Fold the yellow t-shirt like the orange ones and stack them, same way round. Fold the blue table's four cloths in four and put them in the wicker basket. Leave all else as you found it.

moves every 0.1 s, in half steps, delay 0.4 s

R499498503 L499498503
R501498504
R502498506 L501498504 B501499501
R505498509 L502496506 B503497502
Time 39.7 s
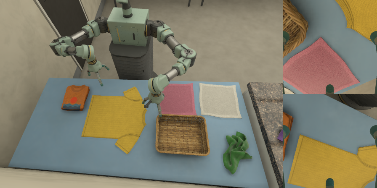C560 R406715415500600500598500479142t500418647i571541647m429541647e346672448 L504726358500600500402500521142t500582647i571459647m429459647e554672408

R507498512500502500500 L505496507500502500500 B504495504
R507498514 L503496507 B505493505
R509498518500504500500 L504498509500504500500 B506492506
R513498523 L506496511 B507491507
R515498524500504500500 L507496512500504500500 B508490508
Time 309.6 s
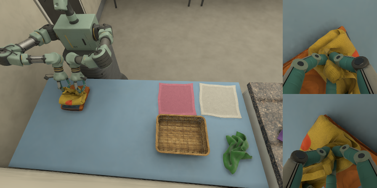C560 R335731397495582443505557582005t500494645i508508645m490509642e274658420 L367731394495582443496443418004t500507646i503491645m486496643e430657402

R497432463 L496432461
R494436455 L496436455498498501500
R494444451e491476516 L496444448
R493460447 L495458446
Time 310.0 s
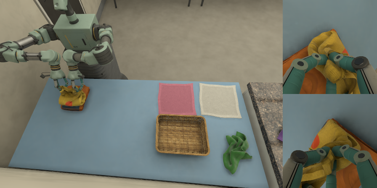C560 R335722394495582443505557582005t500494645i508508645m490509642e271653423 L366722391495582443496443418004t500507646i503491645m486496643e433652405

R495474446 L495472446
R496486450 L496484450
R496492456 L496492456
R498496471 L500496472
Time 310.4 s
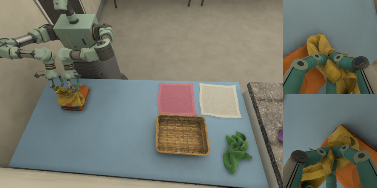C560 R334712387495582443504557582005t500494645i508508645m490509642e269648426 L365712384495582443496443418004t500507646i503491645m486496643e436647407

R499496485
L501496497
hold
hold
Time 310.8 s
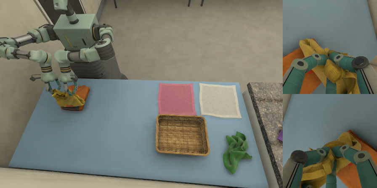C560 R333709379495582443504557582005t500494645i508508645m490509642e269648427 L365709376495582443496442418004t500507646i503491645m486496643e436647407

hold
hold
R500494496 L500494496
R500490487 L500490487
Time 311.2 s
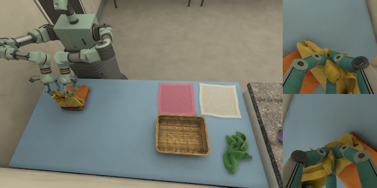C560 R333709376495582443504557582005t500494645i508508645m490509642e269648427 L364709373495582443496442418004t500507646i503491645m486496643e436647407

R498486477 L498488477500502500500
R496486472 L498486471
R496488465498502501500 L496490465
R496492461 L496492461
R495498453 L494498455
R495504453 L495504453
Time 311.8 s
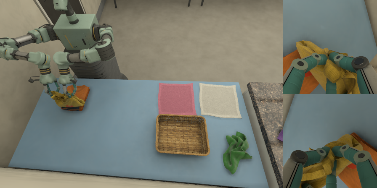C560 R333708375495582443504557582005t500494645i508508645m490509642e269648427 L364708372495582443496442418004t500507646i503491645m486496643e436647407

R496514465500500500500 L496514465
R498524488 L499524485
R499534513 L501536515
R502542533 L504542533
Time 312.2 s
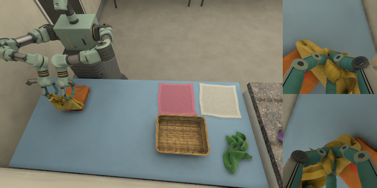C560 R332707368494582443504558582005t500494645i508508645m490509642e270648426 L363707365494582443496443418004t500507646i503491645m486496643e436648406

R504542545 L504542545e498516494
R504540552 L506540551
R503536554 L506536555
R505534558 L505532558
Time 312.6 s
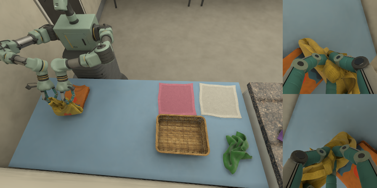C560 R331710364494582443504557582005t500494645i508508645m490509642e270651424 L363710361494582443496443418004t500507646i503491645m486496643e435651405

R505532560 L505530558
R505528560 L505528558
R507526557 L507528557
R506526555 L506528555
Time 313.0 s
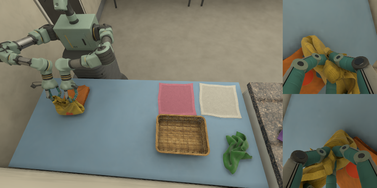C560 R332717371494582442504558581005t500494645i508508645m490509642e269654424 L363717368494582442496442419004t500507646i503491645m486496643e435653404

R504526552 L505526554
R504526550e511504494 L504524552
R503524548e511504494 L506522549
R504520545e512504493 L504520545
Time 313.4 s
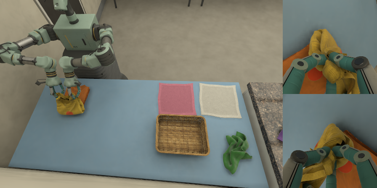C560 R333722380494582442504558581005t500494645i508508645m490509642e269656423 L364722377494582442496442419004t500507646i503491645m486496643e435655404

R504518544 L505518541
R504516539 L503516537
R502514533 L504514533
R502510529 L504512528
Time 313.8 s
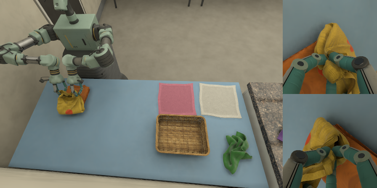C560 R333726387494582442504558582005t500494645i508508645m490509642e271657422 L365726384494582442496442418004t500507646i503491645m486496643e433656403

R501506519 L503506520
hold
hold
R501498504
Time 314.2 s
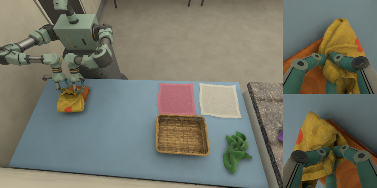C560 R334730394494582442504558582005t500494645i508508645m490509642e272658421 L365730391494582442496442418004t500507646i503491645m486496643e430657402

hold
L501498502
hold
hold
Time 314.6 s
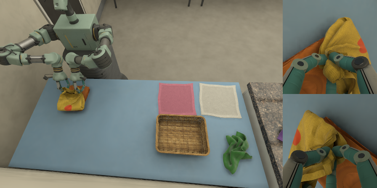C560 R334731396494582443504558582005t500494645i508508645m490509642e273658421 L366731393494582443496442418004t500507646i503491645m486496643e429658402

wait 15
R501502508502500499500 L501502508502500499500
R501506515 L501506515
R502512523504500500500 L502512523504500499500
R504516526504498500500 L504516526506498498500
R505520530506498500500 L503520531506498498500
R505522530508500499500 L503522531508498499500
R503524531508500499500 L503524531508500499500
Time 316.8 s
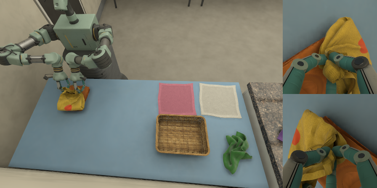C560 R334732397495582443505557582005t500494645i508508645m490509642e273659421 L366732394494582443496443418004t500507646i503491645m486496643e429658402

R502524529508500499500 L504524528508500499500
R501522525508500499500 L503522525508500499500
R501518521 L503518520506500500500
R500510513504500500500
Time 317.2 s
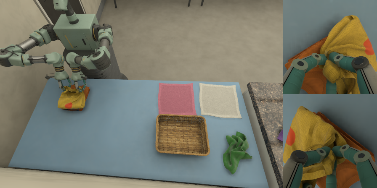C560 R335735401495584446504555584005t500494645i508508645m490509642e274661419 L366735398496584446496445416004t500507646i503491645m486496643e427660401

L501504508
hold
hold
hold
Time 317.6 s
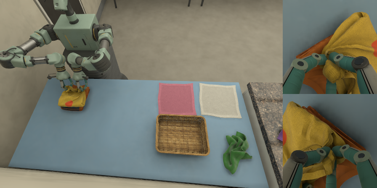C560 R335739405496586449504551586005t500494645i508508645m490510642e275664419 L367739402496586449496449414004t500507646i503491645m486496643e426664401

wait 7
Rt500526481i468479469m525482479 Lt500473479i470524468m530514477
Rt500513490i480485483m515488490 Lt500486489i483517482m519508488
Rt500491499i502498497m497498501 L501498504t500508498i506503497m501497500
R500500504t500479501i515506501m486504504 Lt500520501i520495501m490490504
Rt500479502i517509502m485507505 Lt500521501i522492502m488488504
R500498504499502498500t500483502i517510503m486508504 L500498504t500517502i519491503m487489504
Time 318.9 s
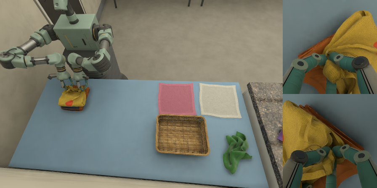C560 R335740406495587450504550587005t500494645i508508645m490509642e275664418 L367740403496587450496450413004t500507646i503491645m486496643e426664400

R502496506t500495501i507504501m494503502 L500498506t500506501i508496502m494496502
R502494506502502499500m499501500 L501496508503502501500t500500501i501499501m499500501
R502494510i497499499m503499499 L502494510t500496499i494503498m507504498
R502492510t500506498i490495497m510495497 L502492510t500489496i485509494m515509493
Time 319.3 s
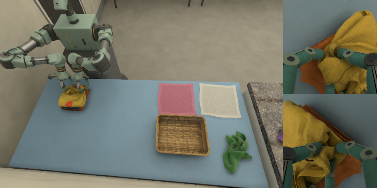C560 R335740406495587450504550587034t500474646i521512646m478512646e275664418 L367740403496587450496450413034t500526646i521488646m478488646e426664400

R502492512502500499500t500511496i485492494m515491494 L502492510502500499500t500486495i482511492m518511492
R502492510i488493495m512493495 L501492508t500492497i490506496m510506496
R501494508t500504499i495497499m505497498 L501494508t500499501i499501501m501501501
Rt500499501i501500502m499501502 Li503497503m497498503
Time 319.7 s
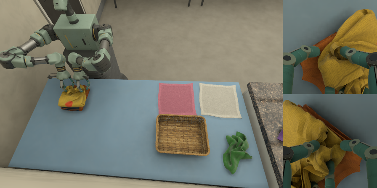C560 R335739407495587451505549587040t500471647i524514646m476514646e275664418 L367739404495587451495451413037t500527646i523487646m478487646e426664400

Rt500498502i504502503m497502503 Lt500503502i504497503m496497503
Rm497502502 Li503498502
Rt500499501m498501501 Lt500501501i503498502m497498502
Ri502501501m498501501 Lt500501501
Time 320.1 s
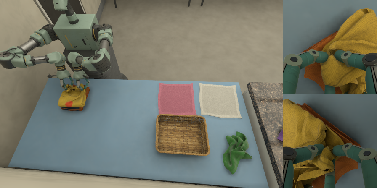C560 R335739408496587452505549587016t500481643i512507642m488507642e275664418 L367739405496587452495452413012t500518643i511494641m489494642e426664400

Rt500499501 Lt500501501i502499501m498499501
Ri502501501m498501501
hold
Li501499501
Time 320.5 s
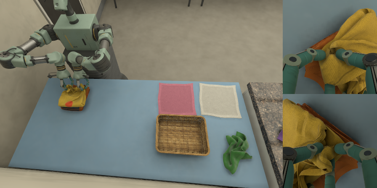C560 R335738408496587452506549587022t500478645i516509645m485509645e275664418 L367739405496588452495452413021t500520645i515491645m485491645e426664400

Lm499500501
R500496506504498500500 L500496504503500501500t500501501
R502496512509498501500 L500494511509500501500i501500500
R503494518515498499500 L502494516515500499500e515502501
R502492523519500499500 L502492523521500499500t500499500e518504502
R502492529525500499500 L504492528525500497500e520506501
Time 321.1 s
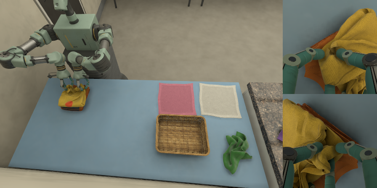C560 R335738408496587452506549587026t500477646i517510646m483510646e275664418 L367739405496588452495452413024t500521646i517490646m483490646e426664400

R504490533527500498500 L502490533527500498500i499500500e523512500
R505490537529498498500 L503490537529500498500e522512500
R504488539529500498500 L504488539529500498500m501500500
R504488539531500497500 L504488539529500498500
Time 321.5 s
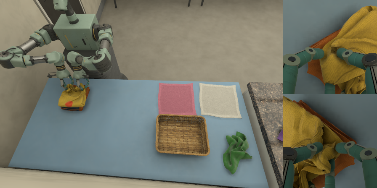C560 R336738410496590457505543590026t500477646i518510646m483510646e273664419 L367738407496590457495457410026t500522647i518490646m483490647e428664401

R504488539529500498500 L504486539529500498500
R504484535527500498500 L502484533525500499500
R502480529521500499500 L502480529521500499500
R502474523515500499500 L502474523515500499500
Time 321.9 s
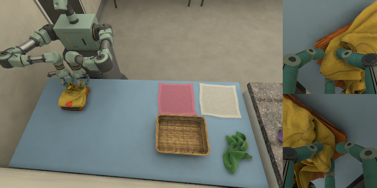C560 R336737416497596472505529596026t500477646i518510646m483510646e271665420 L368737413497596472494472404025t500521646i517490646m483490647e431665401

R501470519510500498500 L503470518513500500500
R501470515508500499500t500496500i506503501m494503501 L503470514508500499500t500504500i505497501m495497500
R502470510508500499500t500495500i507504501m493504501 L502472510508500499500t500507500i508496501m492496500
R502478506 L501478508
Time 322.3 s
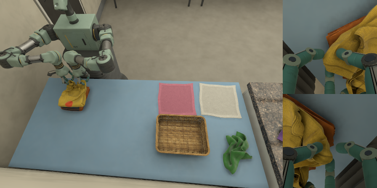C560 R337735422499599486505514599026t500477646i518510646m483510646e270666421 L368735419498599486494486401024t500521646i517490646m483490646e433667401

Li504498500
Rt500499500
R501496502 L501496502
hold
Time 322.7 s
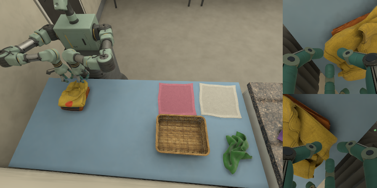C560 R337731424499600492505508600034t500474646i521512646m479512646e269664422 L368731421499600492494492401031t500525647i520488647m480488646e434665401

hold
hold
hold
hold
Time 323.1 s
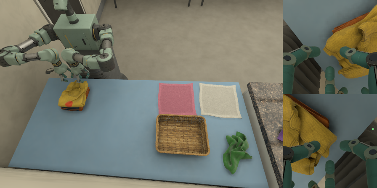C560 R337729424500600493505507600040t500472646i524514647m476514647e268663422 L368729422499600493494493400040t500528647i524486647m476486647e434664401

R501496502 L501496502
R499482498496500501500 L501482497496498501500
R499466492492500501500 L498466490494498500500
R497454480488500502500 L499456479487498500500
R497454469484500502500 L497454469485500499500
R494464455481502501500 L495464457481500501500
R495474446479502501500 L495474446479500501500
R493486443479500501500 L493486443479500501500
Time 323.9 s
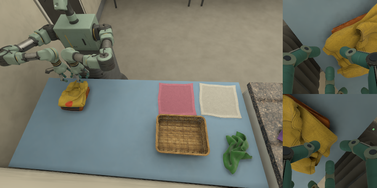C560 R337728424499600492505508600040t500472646i524514647m476514647e268661422 L368728421499600492495492400040t500528647i524486647m476486647e434663402

R495492446482500503500 L495492446481500501500
R497496463 L497496463485500501500
R497496482492500501500
hold
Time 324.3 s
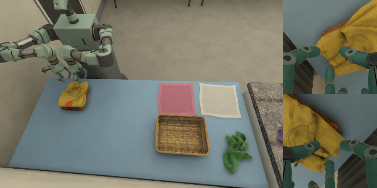C560 R336722417498598482506518598040t500472646i524514647m476514647e268656424 L368722414499599483495483402040t500528646i524486647m476486647e434656403

hold
R501498502
hold
hold
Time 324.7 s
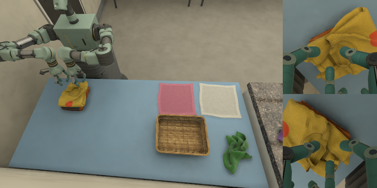C560 R335721410497597475506525597040t500472646i524514647m476514647e267655425 L367721407498597475495475403040t500528647i524486647m476486647e435655404

hold
R503498501
hold
hold
hold
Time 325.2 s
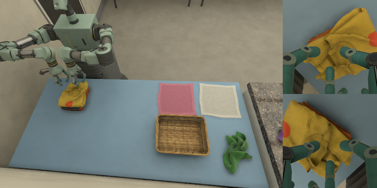C560 R335721410497597474505526596040t500472646i524514647m476514647e267655425 L367721407498597474495474404040t500528646i524486647m476486647e435655404

R500512494502500499500m501499500 L500510496i499500500
R498526484t500505498i493496497m508495497 L501522491t500494498i493504497m507504497
R494544472504500499500t500502500i498499500m502499500 L501538485t500498500i499501500m502501500
R494552468504500500500t500507498i490495496m509495496e495536491 L502546482501502502500t500493498i491505497m509505497
R495558470504500500500t500499501i502501501m497501501e498540490 L501552485t500502501i502499501m498499501
R497560480504500500500i502501501e500540489 L502552489t500501501
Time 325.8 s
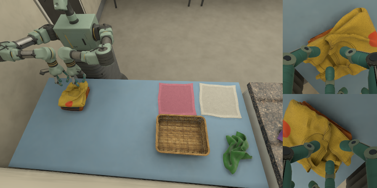C560 R335722409498597474505526596039t500472646i524514647m476514647e268655425 L367721406498597474495474404040t500528646i524486647m476486646e435655404

R500556487m495503502 L502548493
R500552494 L501542497500500500500
R501542497 L500534500
R500534500 L501528502
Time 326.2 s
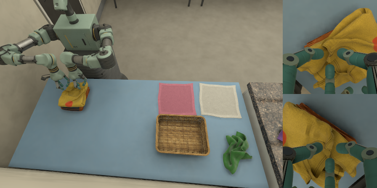C560 R334730404498597477505523597029t500476645i519511645m481511645e267660423 L367729404497597474494474404029t500524646i519489645m481489645e435660403

R501520502
hold
hold
hold
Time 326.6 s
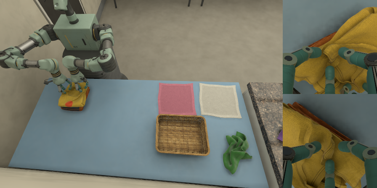C560 R334739403498598478506522597035t500474646i522513646m478513646e267666422 L367736403497597475494475403035t500526647i522487646m478487646e435665401

hold
R500498500t500503500i497498500m503498500 L500500500t500496500i497502501m503501501
Rt500504500i496498500m504498500 L499502498t500495500m503502501
R501500497t500504500 Lt500495500i496502500m504502500
R501500497t500504500i496498500m504498500 L499502498t500495500i495503500m505503500
R501500497t500504500i496498500m504498500 L501502497t500495500i495503500m505503500
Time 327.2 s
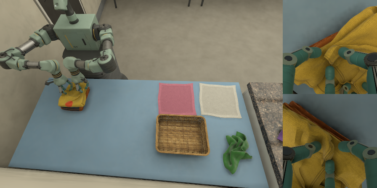C560 R334741403498597478505522597035t500474646i522513646m478513646e267668421 L367738403497597475494474403035t500526647i522487646m478487646e435667401

R501500497t500504500i496498500m504498500 L501504497t500495500i495503500m505503500
Rt500504500i496498500m504497500 Lt500495500i495503500m505503500
R500498500t500504500i496498500m504497500 Lt500495500i495503500m505503500
Rt500504500i496498500m504497500 Lt500495500i495503500m505503500
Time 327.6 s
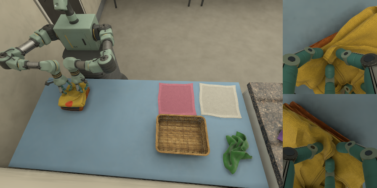C560 R334741402498597478506522597027t500479646i518511646m481511646e267668421 L367738402497597475494474403026t500520647i518489647m481489647e435667401

Rt500504500i496497500m504497500 Lt500495500i494503500m505503500
Rt500504500i496497500m505497500 Lt500494500i494504499m506503499
Rt500504500i496497500m505498500 Lt500494499i493504498m506503499
Rt500505500i495497500m505497500 Lt500493499i493504498m506503499
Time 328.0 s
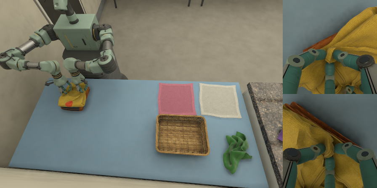C560 R334741402498597478506522597017t500484646i514508646m486508647e267669421 L367739402497597475494474403014t500514647i513493647m487492647e435668401

Rt500505500m506497499 Lt500494499i496502498m506504499
Rt500505500i494497499m506497499 Lt500498499m505503499
Rt500506499i493496499m506496499 Lt500484491i480512487m518511488
Rt500502499m507496499 Lt500473482i466520473m532519473
